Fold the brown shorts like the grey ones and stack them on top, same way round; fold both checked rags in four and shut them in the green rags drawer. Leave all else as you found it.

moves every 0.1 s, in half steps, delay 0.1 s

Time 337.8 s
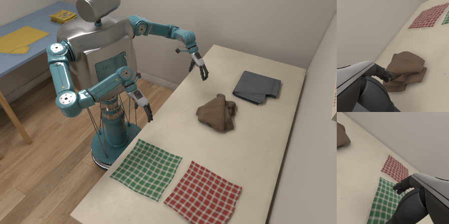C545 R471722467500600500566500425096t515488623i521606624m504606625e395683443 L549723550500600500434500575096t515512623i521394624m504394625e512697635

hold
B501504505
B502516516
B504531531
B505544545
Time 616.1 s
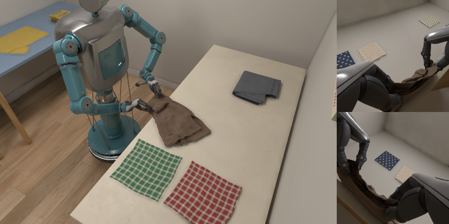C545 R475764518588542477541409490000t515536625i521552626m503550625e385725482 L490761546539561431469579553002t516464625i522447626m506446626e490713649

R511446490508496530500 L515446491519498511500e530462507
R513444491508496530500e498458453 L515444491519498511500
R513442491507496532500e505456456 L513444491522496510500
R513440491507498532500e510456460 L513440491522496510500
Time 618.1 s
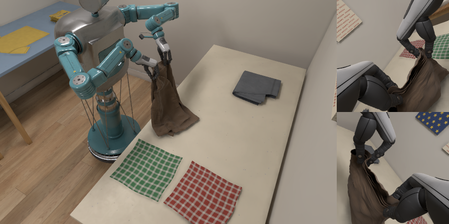C545 R484695512514599499598486485000t515536625i521552626m503550625e410668460 L500691539507599489444513582000t516464625i522448626m503449625e512656631

R500426496500502509500 L504422502505496503500
R499428497501502507500 L501424503507496503500
R499428497501502507500 L501424503506496505500
R497428497500502509500 L501424503505496504500
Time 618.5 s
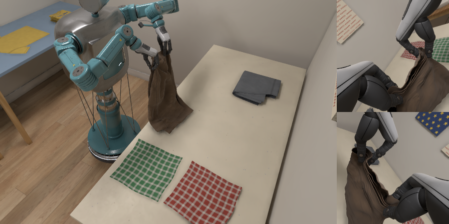C545 R484681513510600499598490485000t515536625i521552626m503550625e412661462 L500677539506600492443509581000t516464625i522448626m503449625e511649629

R497428497500504509500 L501424503505496504500
R499428497499504506500 L501424503505496503500
R499428497499502506500 L501422503507498503500e483452484
R496430498501502507500 L501426503507498503500e482452487
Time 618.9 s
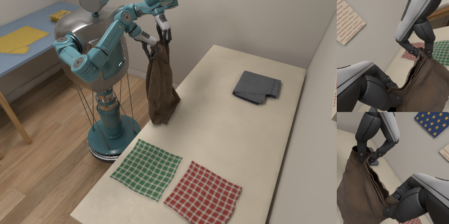C545 R483666513505600500599495485000t515536625i521552626m503550625e416651465 L499662540503600496441505581000t517464625i522448626m503450625e509641625

R496442498501502507500 L503438503
R499458497 L504456502504496502500
R503478495 L506476501
hold
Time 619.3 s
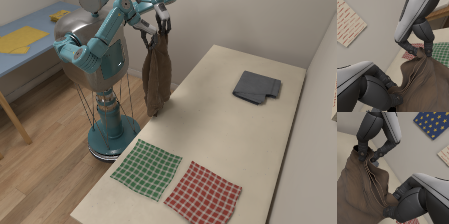C545 R482653514501600500599499485000t515536625i521552626m503550625e417643468 L498649540500600500441501581000t517464625i522448626m503450625e505633623

R501500494499502502500
hold
hold
L506498501
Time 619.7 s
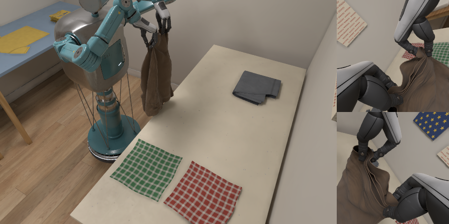C545 R482652514500600500599500485000t515536625i521552626m503550625e418643469 L498648540500600500441500581000t517464625i522448626m503450625e505632622

hold
hold
hold
hold
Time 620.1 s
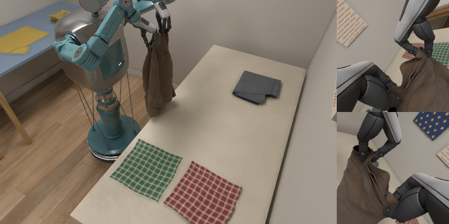C545 R482652514501600500599500485000t515536625i521552626m503550625e418643469 L498648540500600500441500581000t517464625i522448626m503450625e505632622

hold
hold
hold
hold
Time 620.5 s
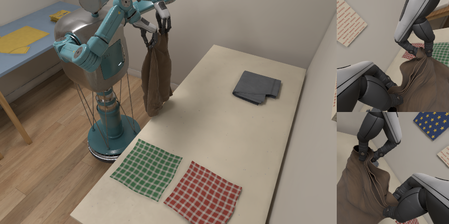C545 R482652514501600500599500485000t515536625i521552626m503550625e418643469 L498648540500600500441500581000t517464625i522448626m503450625e505632622

hold
hold
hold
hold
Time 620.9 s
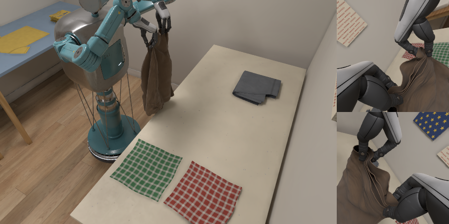C545 R482652514501600500599500485000t515536625i521552626m503549625e418643469 L498648540500600500441500581000t517464625i522448626m503450625e505632622

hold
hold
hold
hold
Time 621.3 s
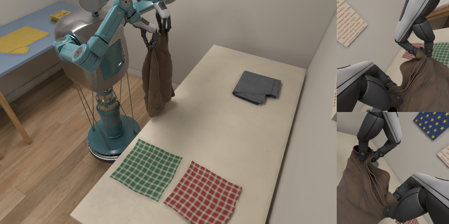C545 R482652514501600500599500485000t515536625i521552626m503549625e418643469 L498648540500600500441500581000t517464625i522448626m503450625e505632622

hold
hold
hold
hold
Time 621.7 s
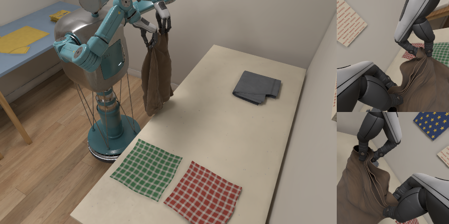C545 R482652514501600500599500485000t515536625i521552626m503549625e418643469 L498648540500600500441500581000t517464625i522448626m503450625e505632622

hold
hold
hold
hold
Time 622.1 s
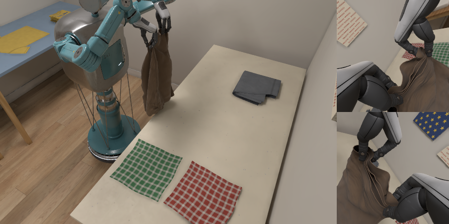C545 R482652514501600500599500485000t516536625i521552626m503549625e418643469 L498648540500600500441500581000t517464625i522448626m503450625e505632622

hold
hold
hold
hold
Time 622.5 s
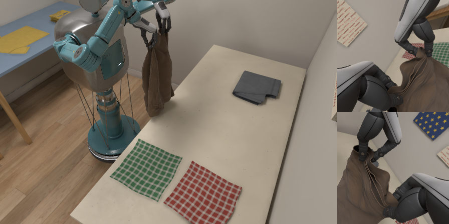C545 R482652514501600500599500485000t516536625i521552626m503549625e418643469 L498648540500600500441500581000t517464625i522448626m503450625e505632622

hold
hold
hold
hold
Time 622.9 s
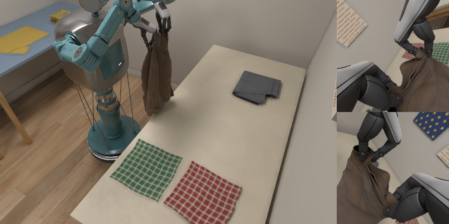C545 R482652514501600500599500485000t516536625i521552626m503549625e418643469 L498648540500600500441500581000t517464625i522448626m503450625e505632622

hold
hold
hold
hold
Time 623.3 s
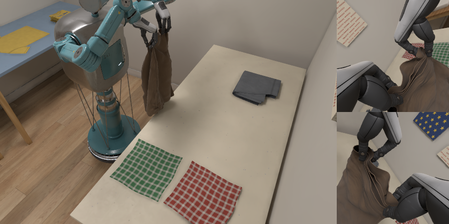C545 R482652514501600500599500485000t516536625i521552626m503549625e418643469 L498648540500600500441500581000t517464625i522448626m503450625e505632622

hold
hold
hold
R491502500501504503500e488486497 L494500508502498501500
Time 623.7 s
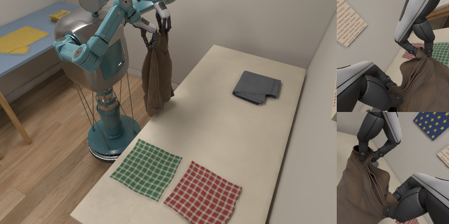C545 R482652514501600500599500485000t516536625i521552626m503549625e418643469 L498648540500600500441500581000t517464625i522448626m503450625e505632622

R478502510500504504500e482476496 L482500516503498503500
R465502519500502509500e481472498 L469500525505498504500
R456506524499502511500e480470500 L461504528506498505500
R457514522502502510500e485480500 L461510526508498506500
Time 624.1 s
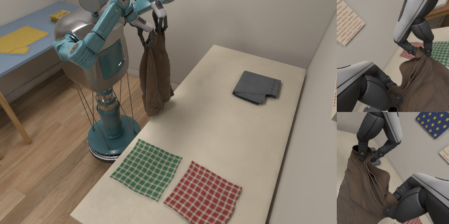C545 R475653518496600501599504485000t516536625i521552626m503549625e414637468 L491649545498600503441496581000t517464625i522448626m503450625e504631623

R463522518502502510500e491496496 L467518524508496506500
R473530512e495504496 L476528520
R481540509 L483538514502498501500
R487550505 L491548509
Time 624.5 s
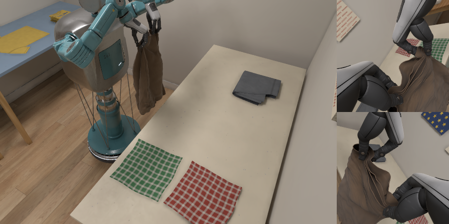C545 R468659522492600501599508485000t516536625i521552626m503549625e412637467 L484654549495600506441492580000t517464625i522448626m503450625e505632625

R494558499 L497556505
R500564496 L502562501500498500500
R500566496 L504564500
R500568496498502499500 L506564501
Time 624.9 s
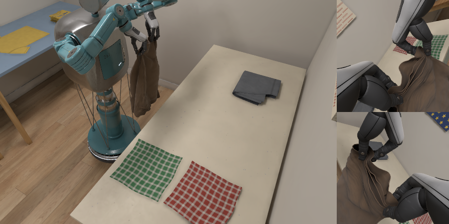C545 R467669523492600502599508485000t516536625i521552626m503549625e412642465 L483665549496600506441492580000t517464625i522448626m503450625e507637626

R502568496 L505564503498498499500
R503568495 L504566502
R501568494500504500500 L504566500
R501568494e497524497 L504566500e508530506
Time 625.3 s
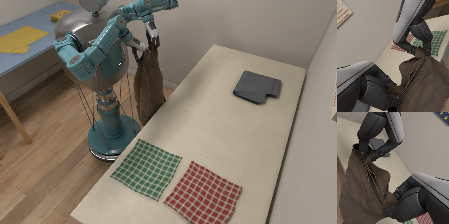C545 R467683523493600501599507485000t516536625i521552626m503549625e412650463 L483679550496600505441493581000t517464625i522448626m503450625e509644627

R500568496e495534491 L506566501
R502566496 L505564503
R502568496498502499500 L504564502498498499500
R501570494e498554495 L504568500
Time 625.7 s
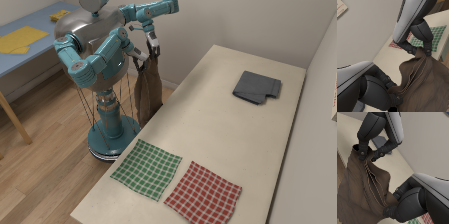C545 R467697523493600501599507485000t516536625i521552626m503549625e411657461 L483692550496600505441493581000t517464625i522448626m503450625e511650628

R501568494 L504568500
R501568494498502499500 L504566500
R500568496 L504566502499498497500
R500568496 L504566502
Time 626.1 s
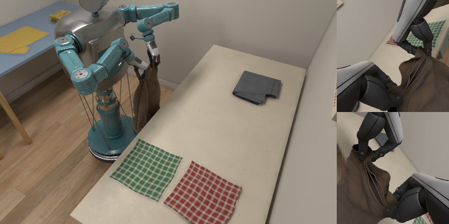C545 R467710523494600501599506485000t516536625i521552626m503549625e411667461 L483706549496600505441494580000t517464625i522448626m503450625e512659628

R503570495500502500500 L505566503
R503570495 L506566501
R500570496498502499500 L504566500498498499500
R500568496 L504568502e497536503
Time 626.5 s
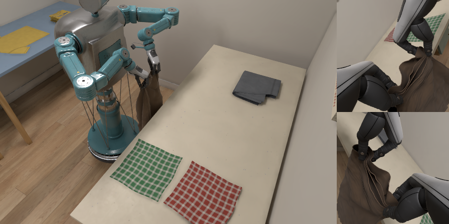C545 R467726523495600501599505485000t516536625i521552626m503549625e409678461 L483721549497600504441495580000t517464625i522448626m503450625e512670628

R501568494499502497500 L504568502
R501568494e489532504 L504566500
R501570494 L504566500
R503568493 L509566500499498497500
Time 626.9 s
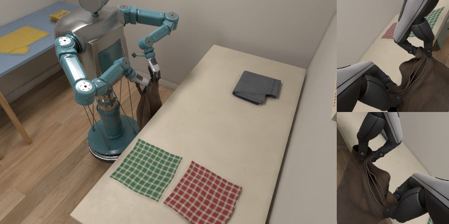C545 R467739523496600501599504485000t516536625i521552626m503549625e407685462 L483735549497600504441495580000t517464625i522448626m503450625e511677628

R507564490498502499500 L512564497
R510560487 L519560493497500497500
R516554485497502497500 L525556489497500497500e495524502
R522548481498502495500 L533552486497498497500e496520500
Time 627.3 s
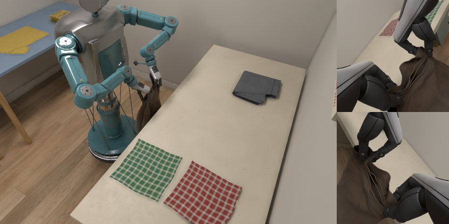C545 R469751521497600501599503484000t516536625i521552626m503549625e406691464 L486747548498600502441497581000t517464625i522448626m503450625e510684629

R526540477498502495500 L540546481495498496500e495518497
R532532473 L544538476
R537526473i498477489e511498505 L549532474
R542518471498500499500 L555526472
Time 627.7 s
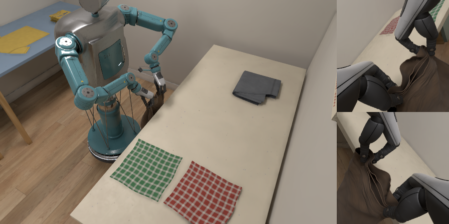C545 R475757518500600501599501484000t515536625i521552626m503549625e405693464 L493755543500600500441500580000t517463625i522448626m503450625e509687628

R546512468 L558520470
R549508465498502499500 L559514468
R550506464 L561510469499498497500
R553506463499502497500 L561508469e500492476
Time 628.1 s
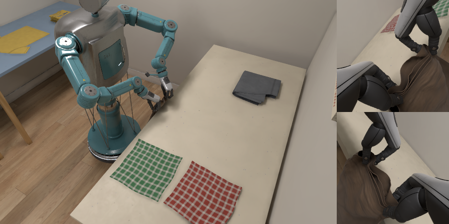C545 R486759511500600501599500484000t516536625i521552626m503549625e410692466 L505758536500600500440500580000t517464625i522448626m503450625e508687623

R553504461497504497500 L561506469497498497500e499490473
R556504460 L562504467
R556504460 L563504468499496497500
R556504460499502497500e527490513 L563504468499496497500
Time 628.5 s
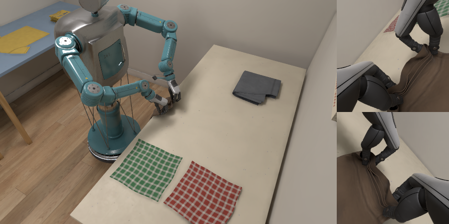C545 R497759505501600500599499483000t516536625i521552626m503550625e414691469 L517759529500600499440501580000t517463625i522448626m503450625e508685617

R557504458 L562504467497498497500
R557504458497504497500 L563504468497498497500
R556502460 L563502469
R554504459 L561502469499496497500
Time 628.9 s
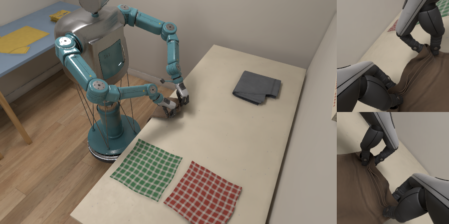C545 R509760497503600500598497482000t516536625i521552626m503550625e420689472 L529759521501600498439502579000t517464625i522448626m503450625e507685610

R554504459497502497500 L562504467e483498450
R556504460 L563504468497498497500e480502447
R553504461 L560502470498498495500e476506447
R545504466498504499500 L550504477
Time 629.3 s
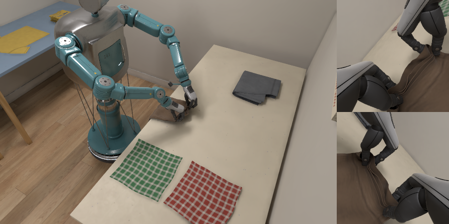C545 R521760490504600500598496482000t516536625i521552626m503550625e427689479 L541759514502600496438504578000t517464625i522448626m503451625e503686599

R532504473 L538504485499498497500
R516504483496502498500 L523504493
hold
hold
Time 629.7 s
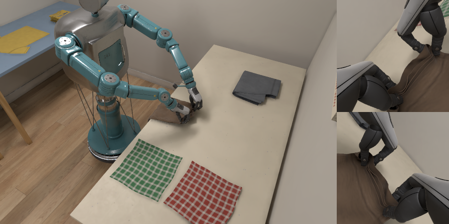C545 R525760488505600500598495481000t516536625i521552626m503550625e431689483 L545759512502600496438505578000t517463625i522448626m503451625e500687594

hold
hold
hold
hold
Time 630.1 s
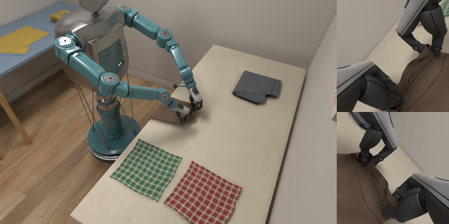C545 R525760488505600499598495481000t516536625i521552626m503550625e431689484 L545759512503600495438505578000t517463625i522448626m503451625e499687594

hold
hold
hold
hold
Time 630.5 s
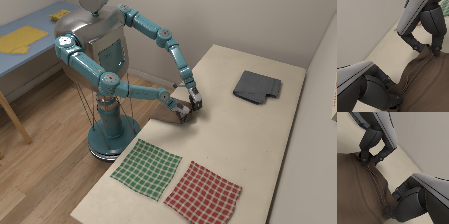C545 R525760488505600499598495481000t516536625i521552626m503550625e431689484 L545759512503600495438505578000t517463625i522448626m503451625e499687594

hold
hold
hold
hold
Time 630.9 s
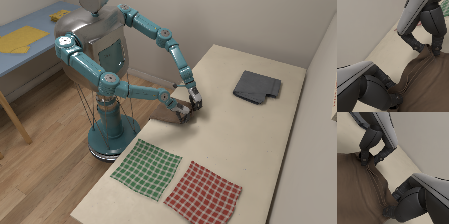C545 R525760488505600499598495481000t516536625i521552626m503550625e430689483 L545759512503600495438505578000t517463625i522448626m503451625e499687594

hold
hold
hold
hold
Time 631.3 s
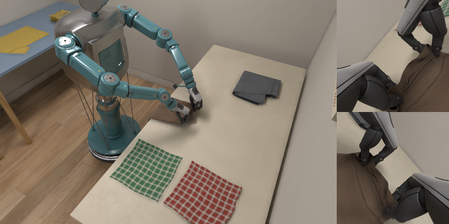C545 R525760488505600499598495481000t516536625i521552626m503550625e430689483 L545759512503600495438505578000t517463625i522448626m503451625e499687594

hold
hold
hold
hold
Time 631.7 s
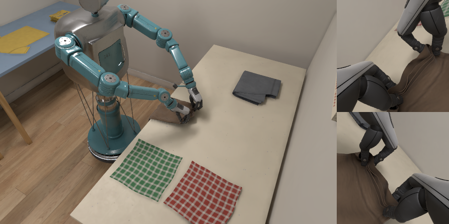C545 R525760488505600499598495481000t516536625i521552626m503550625e430689483 L545759512503600495438505578000t517463625i522448626m503451625e499687594

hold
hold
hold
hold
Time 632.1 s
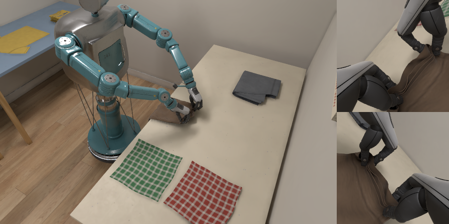C545 R525760488505600499598495481000t516536625i521552626m503550625e430689483 L545759512503600495438505578000t517463625i522448626m503451625e499687594

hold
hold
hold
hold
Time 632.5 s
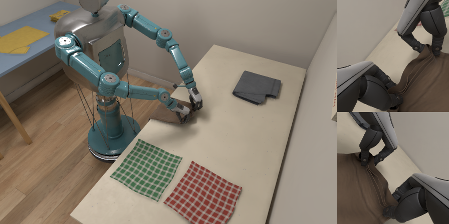C545 R525760488505600499598495481000t516536625i521552626m503550625e430689483 L545759512503600495438505578000t517463625i522448626m503451625e499687594

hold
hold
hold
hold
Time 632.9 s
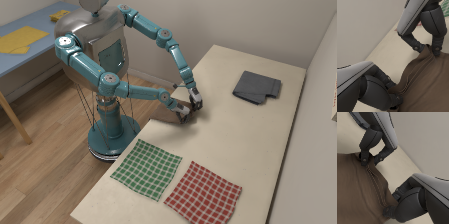C545 R525760488505600499598495481000t516536625i521552626m503550625e430689483 L545759512503600495438505578000t517463625i522448626m503451625e499687594

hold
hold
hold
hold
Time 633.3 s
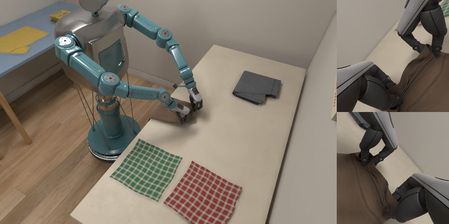C545 R525760488505600499598495481000t516536625i521552626m503550625e430689483 L545759512503600495438505578000t517463625i522448626m503451625e499687594

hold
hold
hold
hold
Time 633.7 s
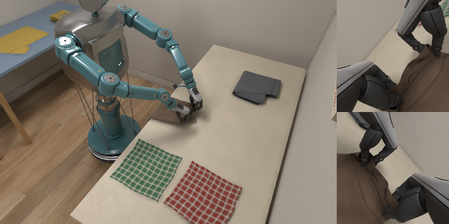C545 R525760488505600499598495481000t516536625i521552626m503550625e430689483 L545759512503600495438505578000t517463625i522448626m503451625e499687594

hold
B505500500
B515500500
B529500501
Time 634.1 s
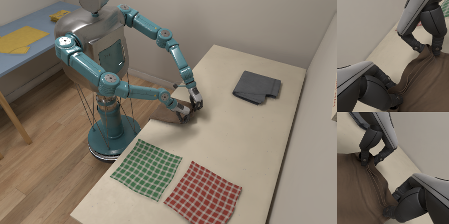C545 R526759487506600499598494481000t516536625i521552626m503550625e431689483 L546759511503600495438506578000t517463625i522448626m503451625e500687594

B541500501
B551500501
B557501501
B560501502
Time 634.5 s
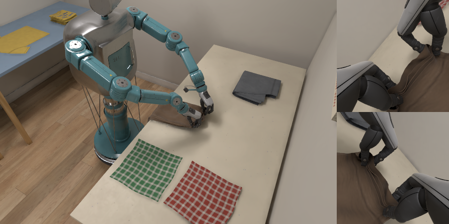C545 R543760477505600499598495481000t516536625i521552626m503550625e446689474 L563759501503600495438505578000t517463625i522448626m503451625e514687585

B559500502
B555500501
B549500501
B539500501
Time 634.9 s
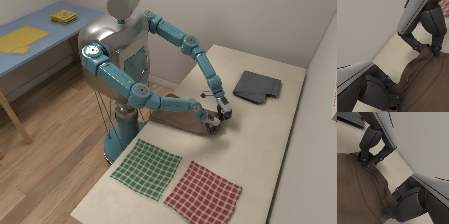C545 R566760464505600500598495482000t516536625i521552626m503550625e469689461 L586760488503600496437505578000t517463625i522448626m503451625e537687572

B527500501
B514501500
hold
hold
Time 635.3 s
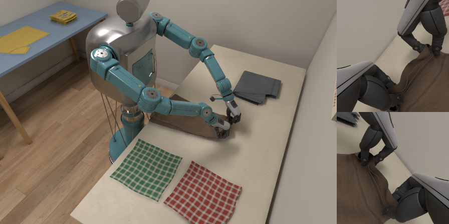C545 R575760459505600499598495482000t516536625i521552626m503550625e480689455 L595760484503600496437505578000t517463625i522448626m503451625e548687566

hold
hold
hold
hold
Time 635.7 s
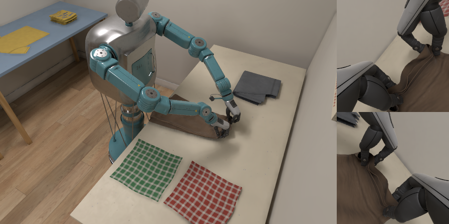C545 R575760460505600499598495482000t516536625i521552626m503550625e480689455 L594759484503600495437505578000t517463625i522448626m503451625e548687566

hold
R500500500500500500500 L500500500500500500500
hold
R501504498 L502502501
R502508496 L502508501
